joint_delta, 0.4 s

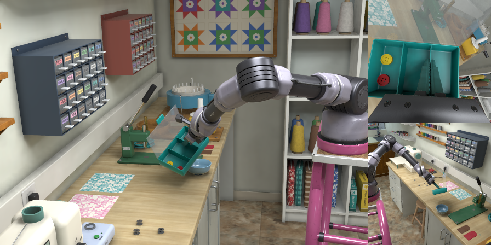R joints 28 72 -61 118 138 5 85, 204 -699 170, -59 -55 -58, -80 31 51, 1. Camera 1855 -50 801, -89 -35 -29, -36 93 -3

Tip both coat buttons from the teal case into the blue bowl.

R514523521451552274595499
